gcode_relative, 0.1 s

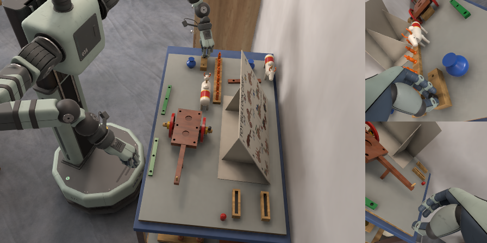R 469 -333 184, 8 0 -100, 99 8 8, 18, tips 13 24 105, 19 55 106, 5 54 106, -9 33 55. L 451 399 57, 0 0 -100, -66 76 1, 6, tips 13 -28 104, 20 -45 106, 5 -47 105, -8 -34 52. Base. Camera 859 -834 1171, -24 58 -78, 92 40 2

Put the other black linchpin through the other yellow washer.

T1 G91 G1 X0.0 Y0.0 Z0.0 A0.0 B0.0 C0.0 S18.2
T2 G91 G1 X-0.2 Y-0.8 Z6.9 A0.0 B0.0 C0.0 S0.0
